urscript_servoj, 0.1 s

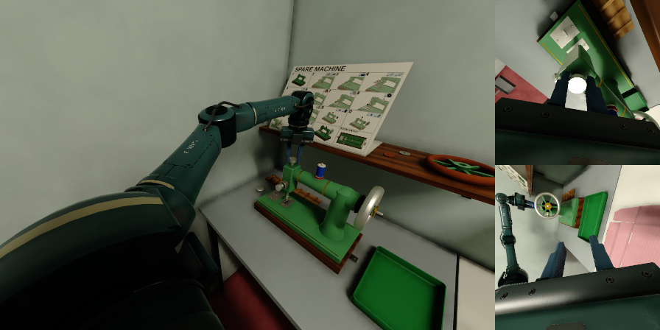R joints 45 69 -40 73 -38 78 -24, 503 -363 1031, 26 90 -35, 40 -44 -81, 39. L joints 107 40 -104 50 -78 97 47, 585 384 1069, -1 -1 -100, 61 -79 0, 27. Torso joints 401. Base. Head 50 29. Camera 89 69 1355, 57 67 -48, 76 -65 0
servoj([0.7844, 1.1982, -0.6925, 1.2684, -0.6664, 1.3698, -0.4123]) # right
rq_move(164) # right
servoj([1.8592, 0.7030, -1.8078, 0.8800, -1.3611, 1.6853, 0.8159]) # left
rq_move(193) # left
set_torso([0.401])
set_base([0.000, 0.000, 0.0000])
set_head([0.8651, 0.5057])

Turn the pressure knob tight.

servoj([0.7823, 1.2009, -0.6918, 1.2729, -0.6648, 1.3676, -0.4120]) # right
servoj([1.8570, 0.7181, -1.7950, 0.8985, -1.3686, 1.6841, 0.6556]) # left
rq_move(207) # left
set_head([0.8633, 0.5059])
